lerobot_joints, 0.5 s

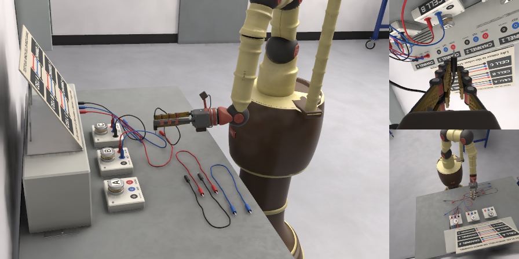R joints -42 13 58 101 -121 77 9, 575 181 1009, 95 -26 -16, 30 92 27, 11. Torso joints 277. Base. Camera 927 1516 1736, -30 -83 -48, -95 30 8
{"j1.pos": -41.9, "j2.pos": 13.1, "j3.pos": 58.1, "j4.pos": 100.9, "j5.pos": -121.4, "j6.pos": 76.7, "j7.pos": 9.4, "grip.pos": 9, "t1.pos": 277.2, "forward.pos": 0.0, "left.pos": 0.0, "turn_left.pos": 0.0}

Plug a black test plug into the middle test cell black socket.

{"j1.pos": -33.4, "j2.pos": 29.3, "j3.pos": 56.7, "j4.pos": 87.1, "j5.pos": -135.0, "j6.pos": 80.3, "j7.pos": -4.8, "grip.pos": 0, "t1.pos": 277.2, "forward.pos": -0.1, "left.pos": -0.2, "turn_left.pos": 0.0}
